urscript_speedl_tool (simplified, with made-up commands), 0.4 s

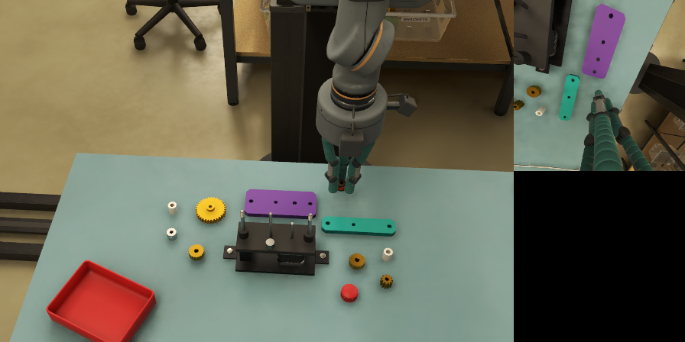R 123 819 675, 0 100 1, -82 -1 57, 15. Base. Camera 857, -2 76 65, 100 2 0

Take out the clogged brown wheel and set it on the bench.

speedl(in_tool([-0.001, 0.000, 0.053, 0.00, 0.00, 0.00]), a=5)
rq_move(236)
set_base([0.000, 0.000, 0.000])
